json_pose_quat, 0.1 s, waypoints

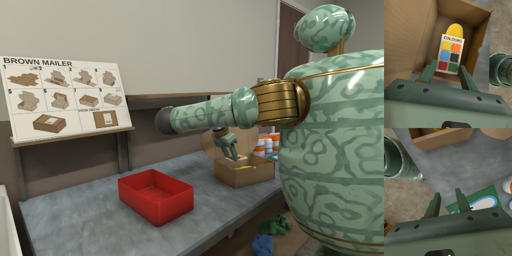R 468 -260 147, -1 17 -99, 100 0 -1, 36. L 482 68 120, 3 -42 -91, -100 -7 0, 54. Base. Camera -324 652 422, 89 -43 -17, -44 -90 -2
{"right": {"position": [0.468, -0.260, 0.147], "rotation": [0.063, -0.703, -0.706, -0.057], "gripper": 0.036}, "left": {"position": [0.482, 0.068, 0.120], "rotation": [0.145, 0.713, -0.668, 0.159], "gripper": 0.054}, "base": [0.000, 0.000, 0.000]}

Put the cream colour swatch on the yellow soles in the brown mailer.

{"left": {"position": [0.481, 0.026, 0.117], "rotation": [0.147, 0.700, -0.680, 0.160], "gripper": 0.048}, "base": [0.000, 0.000, 0.001]}
